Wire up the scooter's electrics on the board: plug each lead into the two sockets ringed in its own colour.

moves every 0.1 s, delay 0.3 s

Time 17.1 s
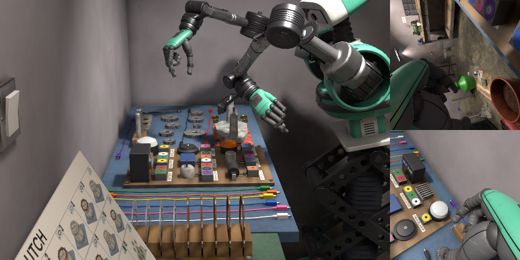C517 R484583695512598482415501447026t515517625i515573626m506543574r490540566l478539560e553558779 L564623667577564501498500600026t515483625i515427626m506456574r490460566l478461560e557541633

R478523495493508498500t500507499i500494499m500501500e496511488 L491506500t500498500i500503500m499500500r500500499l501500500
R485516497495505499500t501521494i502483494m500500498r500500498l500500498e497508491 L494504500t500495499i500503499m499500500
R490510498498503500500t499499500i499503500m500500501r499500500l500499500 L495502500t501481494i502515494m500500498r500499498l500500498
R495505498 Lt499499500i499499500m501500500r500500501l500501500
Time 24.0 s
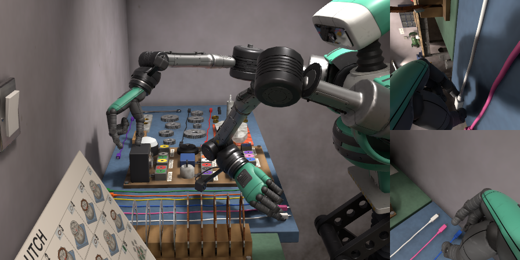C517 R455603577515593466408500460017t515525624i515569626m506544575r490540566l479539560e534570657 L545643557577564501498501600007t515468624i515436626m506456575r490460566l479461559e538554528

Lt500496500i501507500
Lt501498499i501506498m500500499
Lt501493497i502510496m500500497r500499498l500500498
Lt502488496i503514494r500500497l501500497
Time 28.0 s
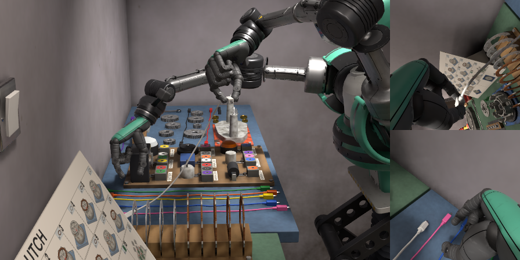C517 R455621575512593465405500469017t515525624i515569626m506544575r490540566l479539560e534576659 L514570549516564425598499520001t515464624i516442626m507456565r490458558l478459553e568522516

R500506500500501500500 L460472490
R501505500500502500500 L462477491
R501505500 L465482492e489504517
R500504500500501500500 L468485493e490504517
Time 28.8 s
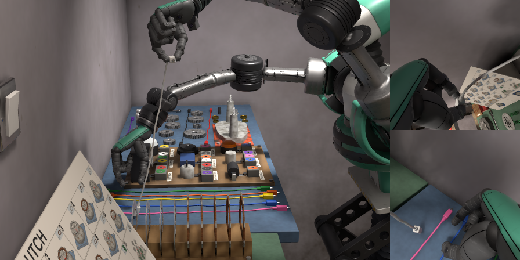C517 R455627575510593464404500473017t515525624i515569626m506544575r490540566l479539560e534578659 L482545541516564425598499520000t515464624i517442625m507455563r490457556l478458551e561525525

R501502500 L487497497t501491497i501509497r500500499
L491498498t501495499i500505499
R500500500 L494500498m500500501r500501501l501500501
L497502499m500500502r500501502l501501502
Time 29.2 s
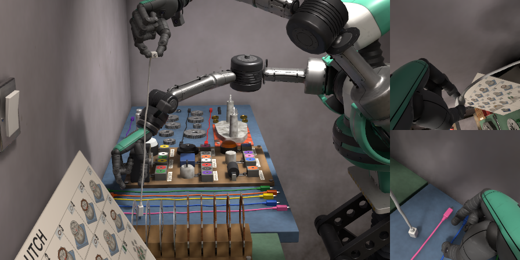C517 R455628575510593464403500475017t515525624i515569626m506544575r490540566l479539560e534578659 L474543540516564425598500520001t515464624i516442626m507455563r490457556l478458551e556528530

L500503500i501506498
hold
hold
hold
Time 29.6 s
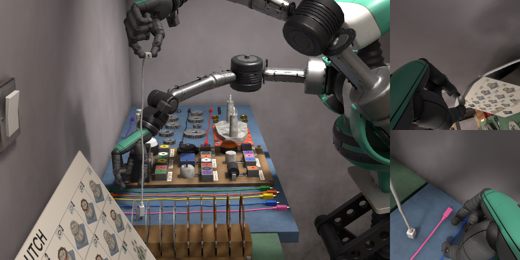C517 R455628575510593464403500475017t515525624i515569626m506544575r490540566l479539560e534578659 L472543539515564425598500520001t515464624i516441626m507455564r490458557l479459552e555529531

hold
hold
hold
hold
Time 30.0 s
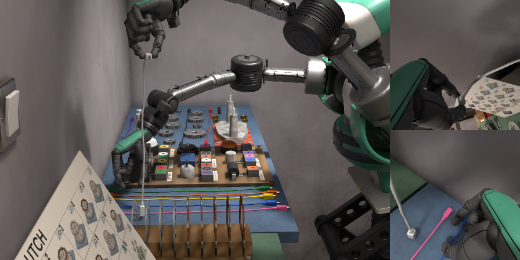C517 R455628575510593464403500475017t515525624i515569626m506544575r490540566l479539560e534578659 L472543539515564425598500520001t515465624i516442626m507455565r490458558l479459553e555529531

hold
R506510495499500503500
R513521489497500506500
R517524483497499505500e500503502
R514517480498499504500
R508508484
R504504493
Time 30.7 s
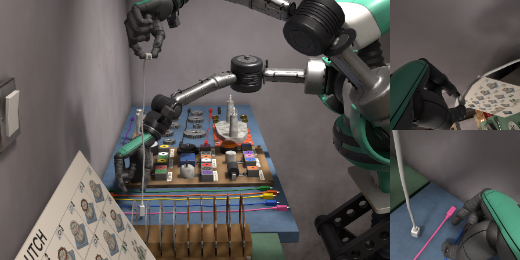C517 R456631573507593464403498475017t515525624i515569626m506544575r490540566l479539560e534579660 L472543539515564425598500520001t515465624i516442626m507455565r490458558l479459553e555529531

hold
L500499501
hold
hold
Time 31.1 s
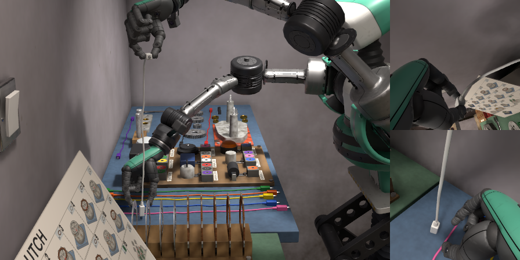C517 R461637567503592462404492474017t515525624i515569626m506544575r490540566l479539560e534579659 L472543539515564425598500520001t515465624i516442626m507455565r490458558l479459553e555529531

hold
R500499500
hold
hold
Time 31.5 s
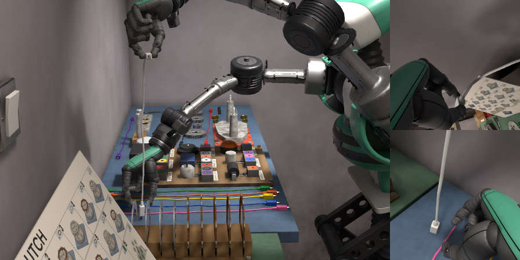C517 R461637567503592461404492474017t515525624i515569626m506544575r490540566l479539560e534579659 L472543539515564425598500520001t515465624i516442626m507455565r490458558l479459553e555529531

R503500493499502500500
R505501486499503499500
R506502483
R503502486500501500500
R502501491
hold
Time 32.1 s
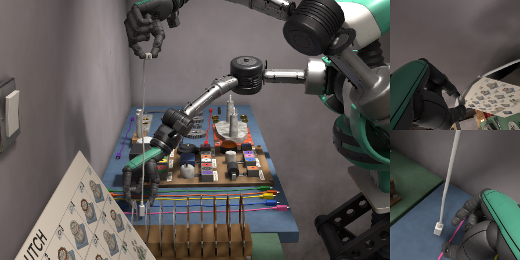C517 R462637564503592460403493476017t515525624i515569626m506544575r490540566l479539560e533579657 L472543539515564425598500520001t515465624i516442626m507455565r490458558l479459553e555529531

hold
Rt500503500i500495500
Rt500506500i500493500
Ri500493500
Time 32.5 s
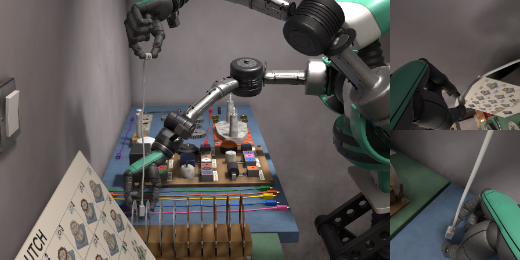C517 R462638560503592461403493477017t515525624i515569626m506544575r490540566l479539560e533580654 L472543539515564425598500520001t515465624i516442626m507455565r490458558l479459553e555529531

Rt500505500i501492500
Rt500504500i501493500
Rt500504500i501492499
Rt500505500i501492499
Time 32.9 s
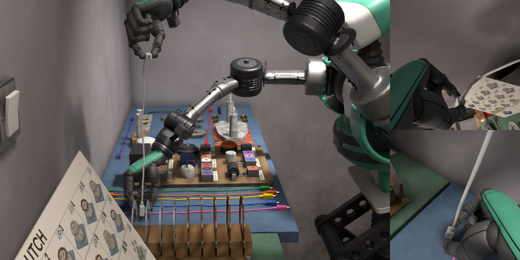C517 R462638560503592460403493477008t515530624i515562626m506544575r490540566l479539560e533580654 L472543539515564425598500520001t515465624i516442626m507455565r490458558l479459553e555529531

Rt501503499i501495499m500500499
Rt501509497i502491497m500500497r500500498l500500498
Rt501514495i502487494r500500497l501500497
Rm500500497r500500497
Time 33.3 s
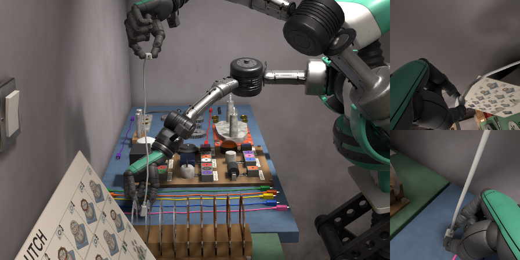C517 R462638561502592460403493477003t515532625i516556627m506544575r490540566l479539560e533580654 L472543539515564425598500520001t515465624i516442626m507455565r490458558l479459553e555529531

Rt501514496i502486495m500500497r500500497l501501497
Rm500500497r500500497
Rm500500497r500500497l500500498
Rm500500497r500500497l500500498
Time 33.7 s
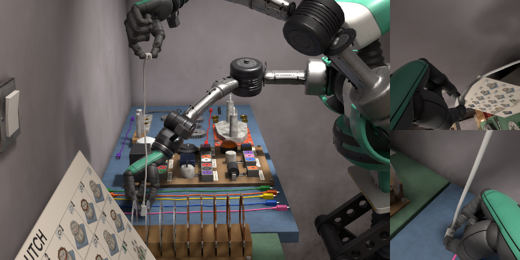C517 R462638561503592460403493477001t515534624i516556626m506544571r490540563l479539557e533580654 L472543539515564425598500520001t515465624i516442626m507455565r490458558l479459553e555529531

hold
R500495500m500500497r500501497l500501498 L501500500502501500500
R500486501500499500500 L501500500505502501500
R500475504500498500500m500500497l500501498 L501500502509504502500
R501467507500496499500r499501499e501485508 L502501504512505502500
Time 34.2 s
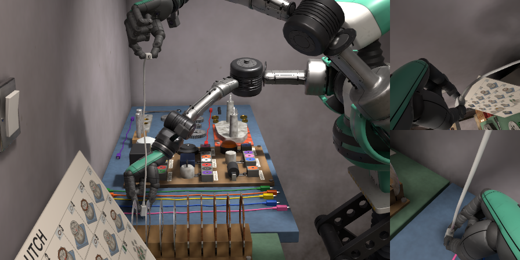C517 R462638561503592460403493477001t515534624i516556626m506544567r490540559l479540554e533580654 L472543539515564425598500520001t515465624i516442626m507455565r490458558l479459553e555529531

R501463513501496499500 L502504508515507502500
R501460519500495499500 L501508512517508502500
R502463527500495499500m500501499r500502499l500501500 L501512517517508502500
R503467532500494499500 L501516522517507501500
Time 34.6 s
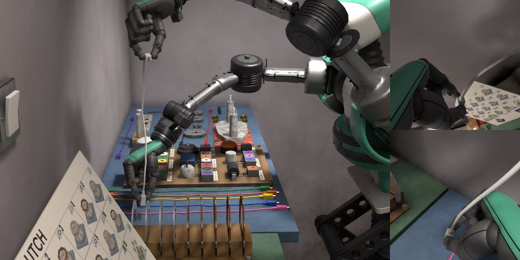C517 R462630562504592461404493474001t515534624i516556626m506544564r490541557l478541551e533577656 L472544540511572431599500515001t515465624i516442626m507455565r490458558l479459553e556529527

R503471536501495499500 L501519526518508500500
R502476540501495499500e510493530 L500521528518508500500
R503481542501495499500e511497531 L500524529518508500500t500494498i501506498m500501501r500500501
R503485544500495499500e512499531 L500526531518508499500
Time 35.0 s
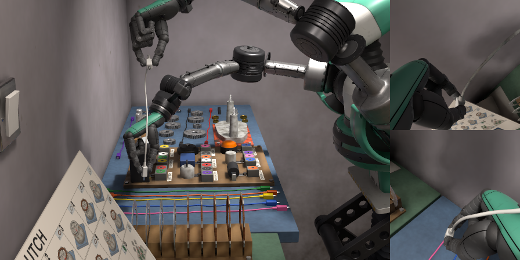C517 R463616570507592461405494469001t515534624i516556626m506545563r490543556l478542551e536572665 L472548546503584446600500505001t515465624i516442626m507455565r490458558l479459553e556530519

R503488544500495499500 L500528533518508498500
R503491545500495499500 L500529535518508498500t500493498i501508498m500500499r500500499
R504495546501495499500 L500532535518508498500t501494498i501506498l500499499e492516490
R504497546501495499500 L500533535518508497500t501493498i501508498e491517492
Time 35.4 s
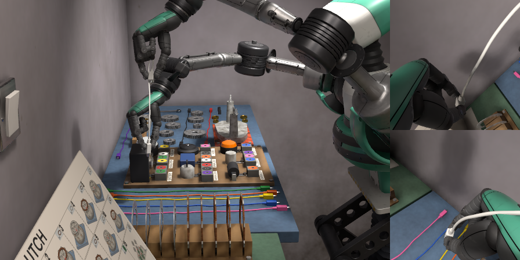C517 R465607588511592463408495462002t515534624i516556626m506545563r490543556l478542551e540570678 L472559560498596472600500493001t515464624i516442626m507456566r490458559l479459553e555535513

R504500546501496499500 L499534535518508497500t501491497i501509497m500499499r500499499e490519493
R503502546500496499500 L499535535518508496500t501490497i501510497m500499498r500499498l500500499
R503505546500495499500 L499535533518508496500t501489497i502511496
R503507545501495499500e515506518 L499535532518508495500t501488496i502513495
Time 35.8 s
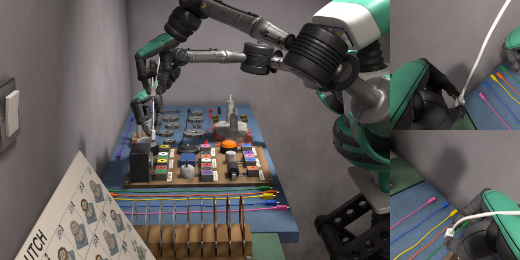C517 R467604606514592464411496455002t515534624i516556626m506545563r490543556l478542551e545572689 L472572575500600496598500482001t515464624i516442626m507456565r490458558l479459552e551541510

R503510544501495499500e513505515 L498535529517508495500
R503512544501495500500i503485495 L499536527517508495500i502512496
R503517543501495499500 L499536524517508494500
R503520541501495499500 L499536521517508493500
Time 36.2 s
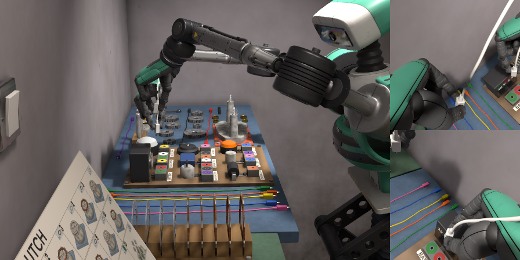C517 R468606625517592465413498450002t515534624i516556626m506545563r490543556l478542551e551576697 L472585590507598520596499471001t515464624i516442625m507455563r490457556l478459551e546551508

R502524536501494499500 L497532516516507493500
R502526530501494499500 L498529511515506494500t502489497i502511496
R502526522500495499500 L499524508512506495500t502491497i502510497
R501523514500496500500 L500520504510505495500t501495498i501506498e497523500
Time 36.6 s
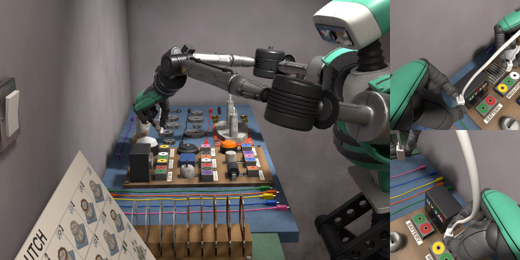C517 R470612642520592468417499444001t515534624i518555626m506545563r490543556l478542551e556580702 L472599601518590540592499460000t515464624i516442626m507455563r490457556l478459551e541564507

R501519508501497500500e499504499 L500514502508504496500i501505498m500500501r500500501l500500501e497516501
R500514504501497499500e499501498 L500509501506503497500m500501502
R500507501 L499504500t501494499r500501502
Ll501501501
